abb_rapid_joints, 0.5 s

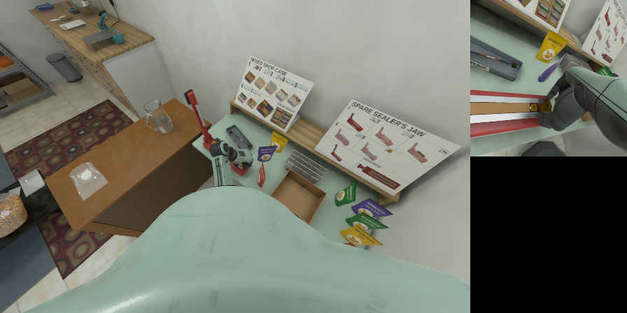R joints -2 4 104 -37 -100 71, 527 -99 835, -1 0 -100, 20 -98 0, 27, tips 20 24 149, 19 88 150, 8 53 89, -13 48 80. Torso joints 680. Camera 99 -8 1644, 51 -6 -86, -12 -99 0
MoveAbsJ [-2.4,4.4,104.3,-37.0,-99.9,71.4], vmax, fine, tool0;
g_MoveTo 26.8;
Set_thumb [19.6,24.4,148.5];
Set_index [19.4,87.8,150.2];
Set_middle [7.9,52.7,89.1];
Set_ring [-13.2,48.1,79.7];
Set_torso [680.0];

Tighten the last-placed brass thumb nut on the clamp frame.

MoveAbsJ [6.5,-4.6,114.3,-19.0,-77.7,30.5], vmax, fine, tool0;
g_MoveTo 26.3;
Set_thumb [19.5,24.7,148.5];
Set_index [19.5,87.3,150.0];
Set_middle [7.8,52.9,89.5];
Set_ring [-13.3,48.3,79.0];
